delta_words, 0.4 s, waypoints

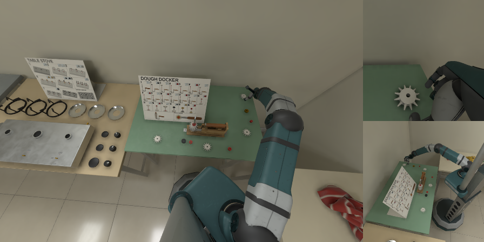R 505 733 600, -22 95 24, 75 0 67, 36, tips 15 12 112, 15 82 114, 7 43 74. Base. Head 50 62. Camera 763, 0 88 47, 100 0 0

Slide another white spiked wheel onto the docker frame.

R left 12 down 21 away 26 ccw 1 open 1t500500500i500500500m500500500 B500500499
